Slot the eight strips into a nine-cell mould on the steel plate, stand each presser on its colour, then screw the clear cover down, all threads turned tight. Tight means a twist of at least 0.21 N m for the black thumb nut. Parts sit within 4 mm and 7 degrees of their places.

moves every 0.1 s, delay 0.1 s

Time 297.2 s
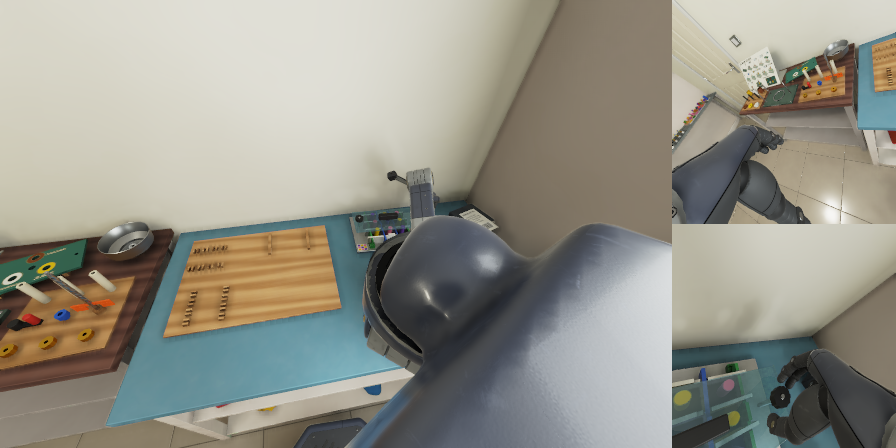C544 R576650419500600499561500579042t515518624i524575625m506575625r490540566l478539559e552614322 L376580201500600500579500438096t515512623i521394624m504394625r487393622l472396602e419582134 E448544

R501500499500472500500
R501499499500475500500
R501499499500482500500
R501499499500489500500
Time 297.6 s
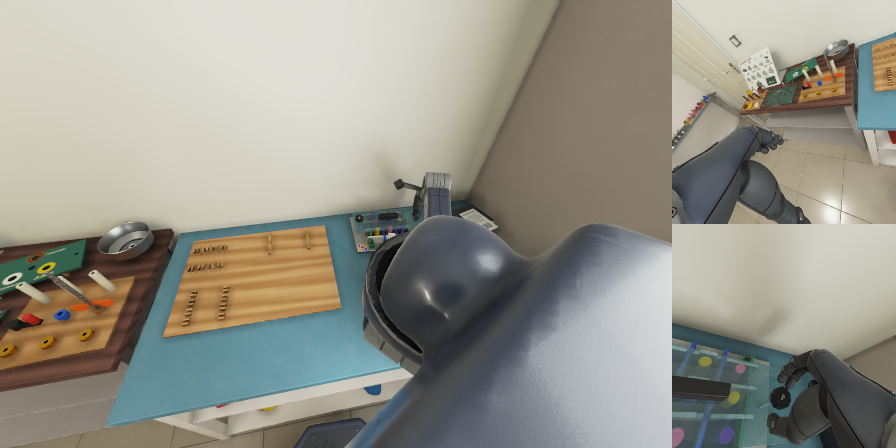C544 R576650419501600500526500596042t515518624i524575625m506575625r490540566l478539559e556614319 L376580201500600500579500438096t515512623i521394624m504394625r487393622l472396602e419582134 E448544

R500499499500495500500
hold
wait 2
R502500500t500503500i500497500m500497500
R503500500t501508499i500496499m500496499r500500499
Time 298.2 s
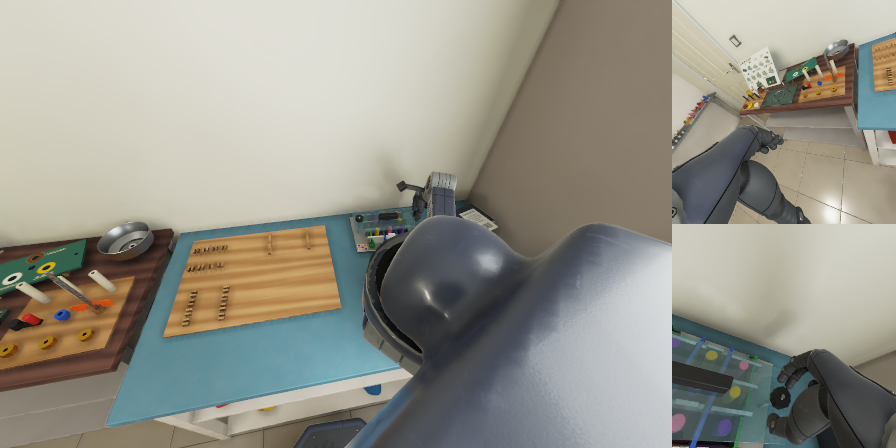C544 R576650419501600500520500598042t515518624i524575625m506575625r490540566l478539559e557614319 L376580201500600500579500438096t515512623i521394624m504394625r487393622l472396602e419582134 E448544

Rt500502500i500497500m500497500r500501500
Rt500503500i500496500m500496500
R501499499t500502501m500496501r500500501
Ri500496500m500495500
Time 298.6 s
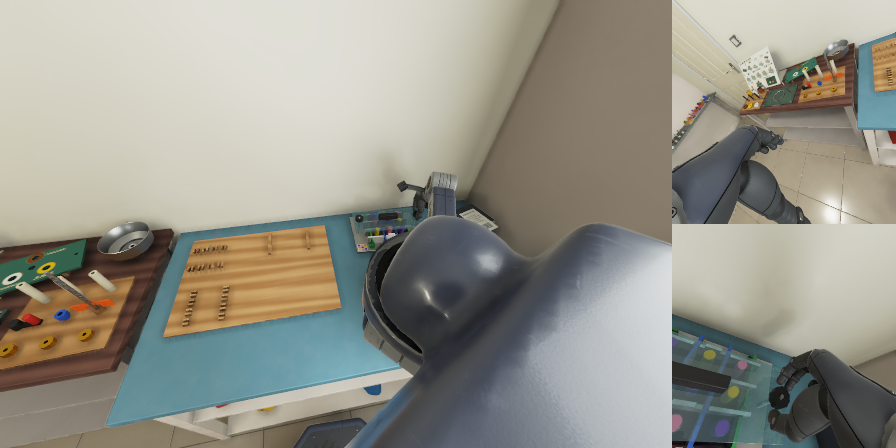C544 R577650419501600500520500598033t515523624i524571625m506571625r490541566l478539559e557613319 L376580201500600500579500438096t515512623i521394624m504394625r487393622l472396602e419582134 E448544

Rt500503500i500496500m500495500
Rt500505500i500496500m500495500
Ri500496500m500495500
Rt500506499m500497499r500500499
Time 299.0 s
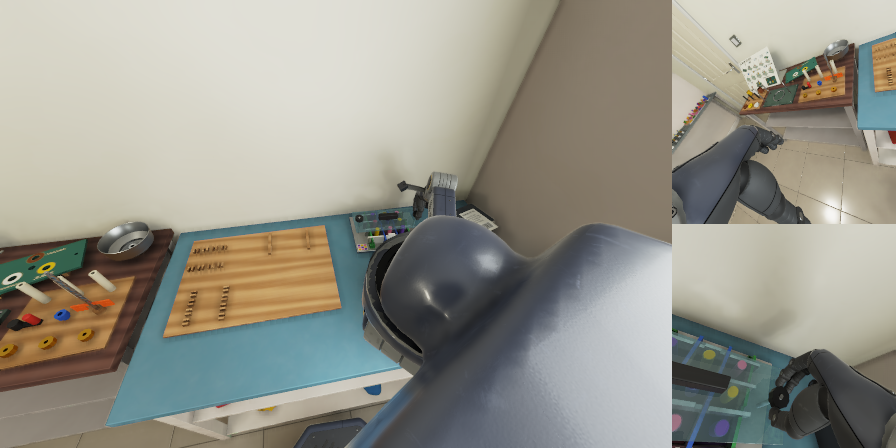C544 R577650419501600500520500598025t515526624i524567625m506565626r490540566l478539559e557613319 L376580201500600500579500438096t515512623i521394624m504394625r487393622l472396602e419582134 E448544

Rt502522493i498490497m499490495r500500497l501501498
Rt504536485i497483494m499483492
Rt505539481i497480492m499481490r500500497l501501497
Rt505540481i497479492m499479490r500500497
R501499499500505500500r500500497l500500498
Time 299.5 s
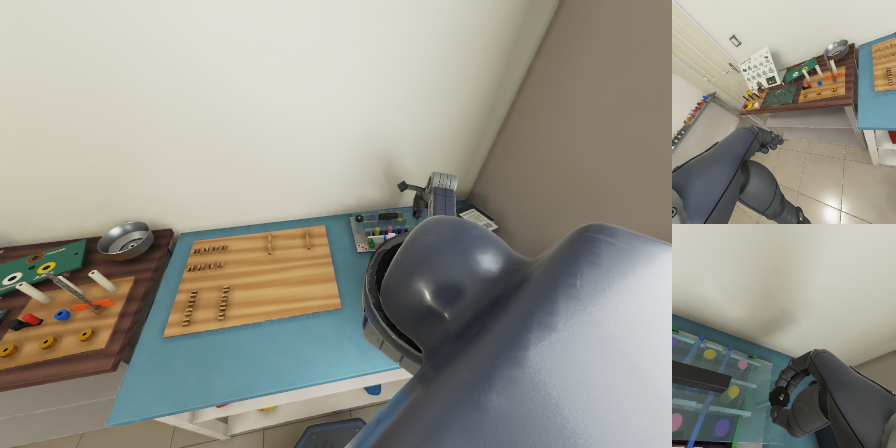C544 R577650419501600500520500598020t515529624i524565625m505564625r490540563l479540556e557613319 L376580201500600500579500438096t515512623i521394624m504394625r487393622l472396602e419582134 E448544

R501499499500510500500r500500497l500500498
R501499500500516500500i497478492m504484492r500500497l500500498
R501499500500521500500
R500499499501523500500m503483492r500501497l500501498
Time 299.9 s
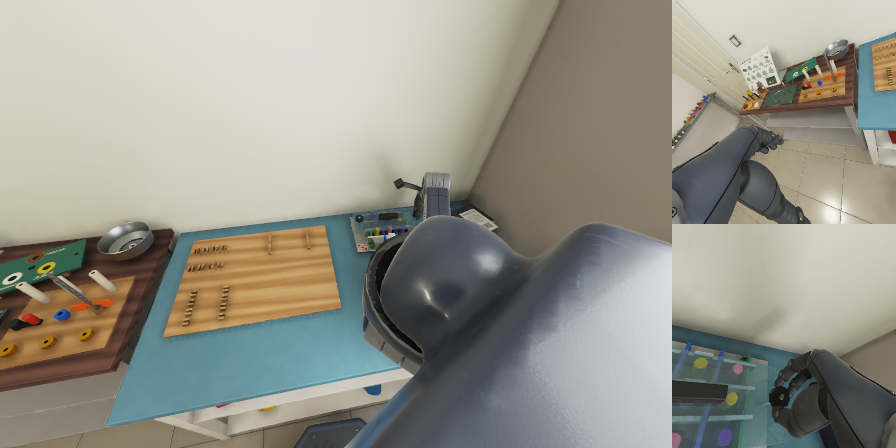C544 R577650419500600499537500593019t513529624i526565625m504561625r490540559l479540554e556614319 L376580201500600500579500438096t515512623i521394624m504394625r487393622l472396602e419582134 E448544

R499499499500523500500
R499499499500523500500
R500499499500523500500t513538481m499480490r499501499l500501499e495495510
R500499499500523500500
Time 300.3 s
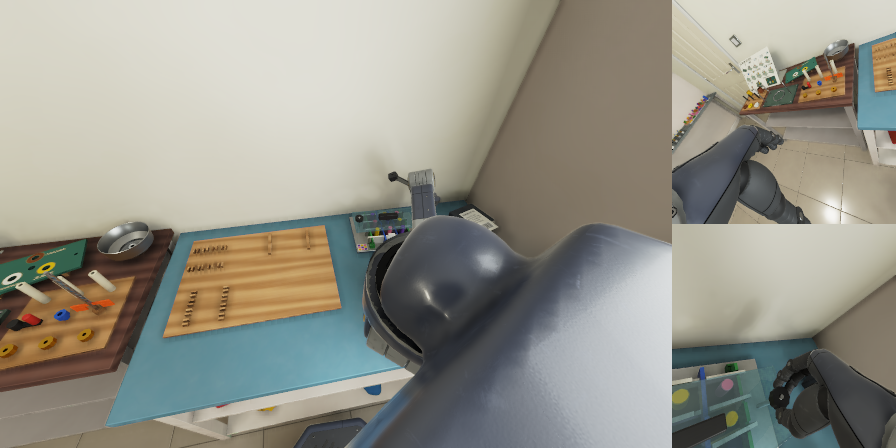C544 R577650419501600500566499575017t506531623i526562625m507564625r490541557l478541552e552614321 L376580201500600500579500438096t515512623i521394624m504394625r487393622l472396602e419582134 E448544

R500499499500522500500t518538481m497479489r500501499l500501499
R499499499500517501500
R499499499500512501500t520538481r500501499
R500498499499509500500t521538481i494480492m501481491
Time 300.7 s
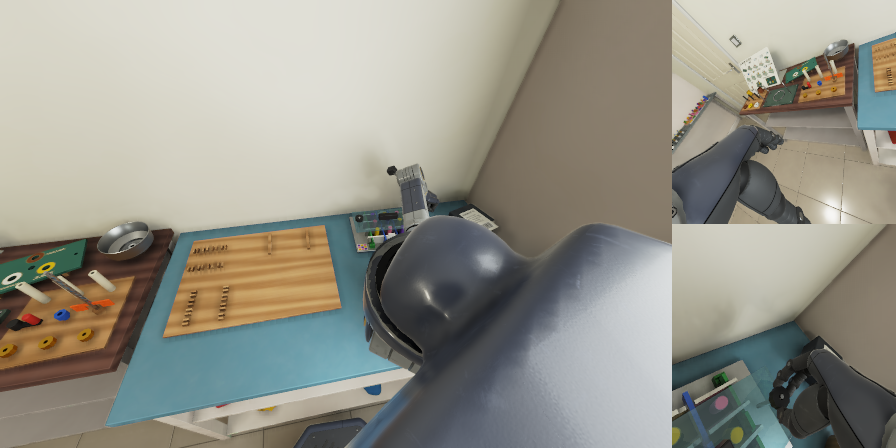C544 R577650419500600500585500553015t506532623i527563625m503561624r490542556l478542551e550612326 L376579201500600500579500438096t515512623i521394624m504394625r487393622l472396602e419582134 E448544

R500498500499508500500i493479491
R500499500500508500500
R500499500500508500500t521538480i494477490m502484492
R500498500500506500500
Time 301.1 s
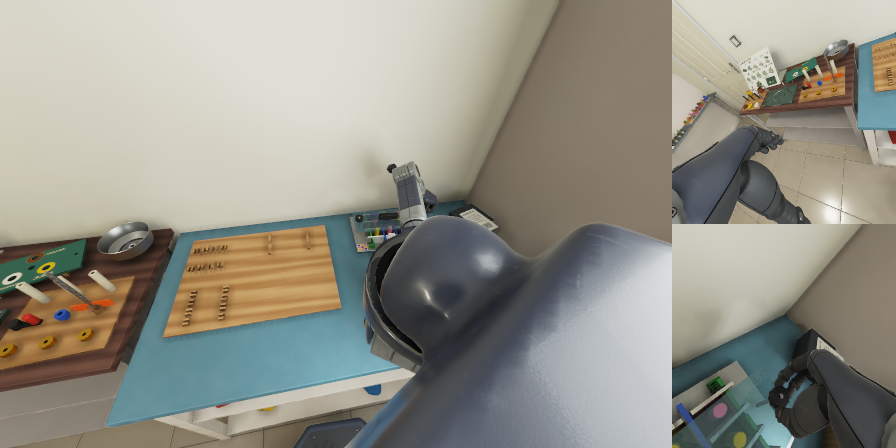C544 R577650419501600500590499543016t509531623i525565625m503560624r490543556l478542551e548610329 L376579201500600500579500438096t515512623i521394624m504394625r487393622l472396602e419582134 E448544

R500499501500505501500
R499499501500505501500
R499499501500504500500t520539479i494475489
R499499502500504500500
